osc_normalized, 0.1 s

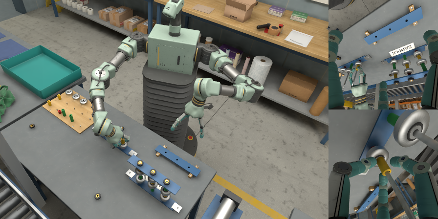R 553 -147 66, -41 18 -89, -82 34 45, 29, tips 0 -22 146, 20 11 147, -20 11 146. L 505 184 232, 13 -17 -98, 39 91 -11, 142, tips 0 82 147, 71 -41 147, -71 -41 147. Base. Camera 1323 220 1136, -70 -13 -70, -24 97 5

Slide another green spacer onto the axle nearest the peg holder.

[0.000, -0.001, 0.060, 0.000, 0.000, 0.000, 0.59, 0.000, 0.000, 0.000, 0.000, 0.000, 0.000, 0.000, 0.000, 0.000, 0.000, 0.000, 0.000, 0.000, 0.000, 0.000, -1.00, 0.000, 0.000, 0.000, 0.000, 0.000, 0.000, 0.000, 0.000, 0.000, 0.000, 0.000, 0.000]
